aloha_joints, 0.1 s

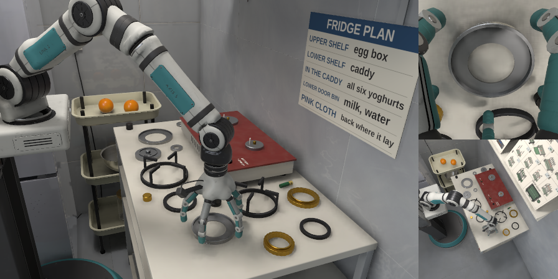R joints 41 48 87 0 45 -89, 514 -399 39, 0 0 -100, 67 74 0, 147, tips 0 -82 147, 77 -25 147, 48 66 147, -48 66 147, -77 -25 147. Torso joints 697. Base. Camera 242 -1101 626, 31 85 -42, 94 -33 2
[0.721, 0.845, 1.510, -0.001, 0.787, -1.561, 0.93, 0.000, -0.082, 0.147, 0.077, -0.025, 0.147, 0.048, 0.066, 0.147, -0.048, 0.066, 0.147, -0.077, -0.025, 0.147, 0.697, 0.000, 0.000, 0.000]

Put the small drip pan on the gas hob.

[0.721, 0.845, 1.513, -0.001, 0.784, -1.561, 0.91, 0.000, -0.079, 0.147, 0.075, -0.024, 0.147, 0.046, 0.064, 0.147, -0.046, 0.064, 0.147, -0.075, -0.024, 0.147, 0.697, 0.000, 0.000, 0.000]
